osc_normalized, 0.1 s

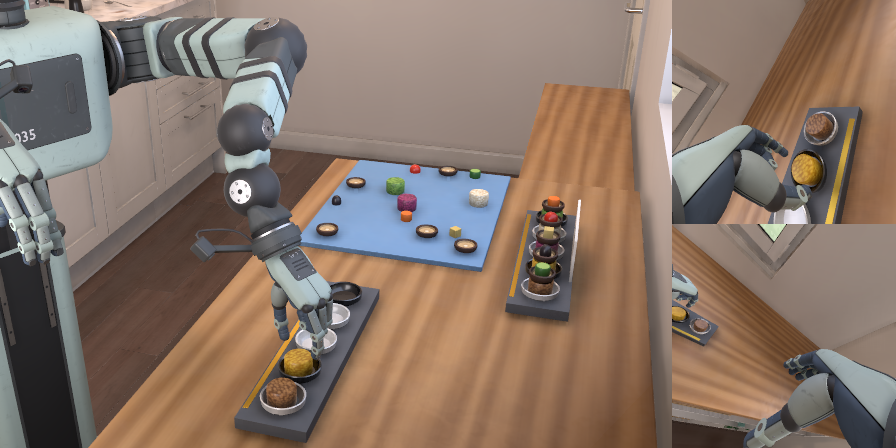R 511 -236 284, 0 0 -100, 100 0 0, 81, tips 13 -10 103, 18 89 104, 3 90 105, -11 90 102. L 612 41 62, 0 0 -100, -100 5 0, 29, tips 13 -11 104, 13 -68 105, 5 -36 62, -8 -34 55. Base. Camera 1221 -558 639, -61 66 -43, 74 67 0

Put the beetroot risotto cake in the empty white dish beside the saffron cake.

[0.000, 0.000, 0.000, 0.000, 0.000, 0.000, -1.00, 0.000, 0.000, 0.000, 0.000, 0.000, 0.000, 0.000, 0.000, 0.000, 0.000, 0.000, 0.000, -0.043, 0.112, 0.025, 0.000, 0.000, 0.000, 0.17, -0.001, 0.022, 0.000, 0.000, -0.013, 0.000, 0.000, 0.000, 0.000, 0.000, 0.000, 0.000, 0.000, 0.000, 0.000]
